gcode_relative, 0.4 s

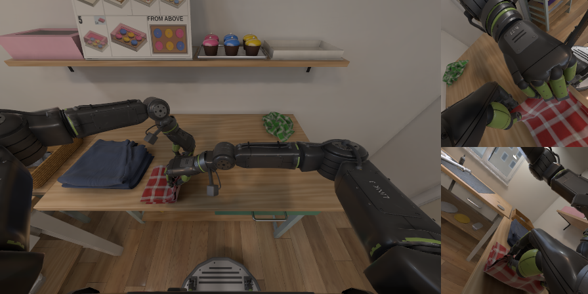R 373 165 968, 2 41 -91, 2 91 41, 0, tips 14 37 125, 23 51 126, 2 51 125, -13 48 123, -28 48 109. L 484 158 968, 1 30 -95, 3 95 30, 0, tips 14 -38 125, 21 -51 126, 2 -51 126, -12 -47 121, -28 -49 110. Base. Head 0 46. Camera 105 1 1428, 70 0 -72, 0 -100 0

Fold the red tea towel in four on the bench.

T1 G91 G1 X-0.4 Y-40.9 Z-38.4 A3.2 B-0.1 C0.0 S0.0
T1 M100 (index) 0.0 -1.1 -0.2
T1 M100 (middle) -0.2 -1.0 0.0
T2 G91 G1 X-0.4 Y-41.3 Z-37.7 A6.5 B-0.5 C0.0 S0.4
